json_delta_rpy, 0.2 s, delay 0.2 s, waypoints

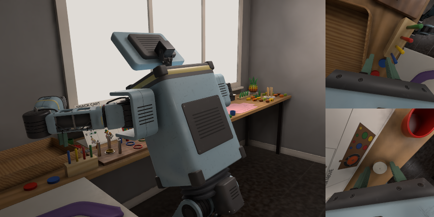R 451 -577 24, 0 -1 -100, -67 -74 1, 56. L 520 346 154, 0 -1 -100, -99 -11 0, 33. Base. Camera -692 778 584, 71 -67 -22, -69 -72 -4

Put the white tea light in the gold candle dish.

{"right": {"position": {"x": 0.0, "y": 0.0, "z": 0.3}, "rotation": {"roll": 0.3, "pitch": 0.4, "yaw": 0.5}, "grip": 0.32}, "left": {"position": {"x": 0.0, "y": -0.4, "z": 0.1}, "rotation": {"roll": 0.1, "pitch": 0.1, "yaw": -0.6}}, "base": {"forward": -0.1, "left": -0.6, "turn_left": 0.0}}
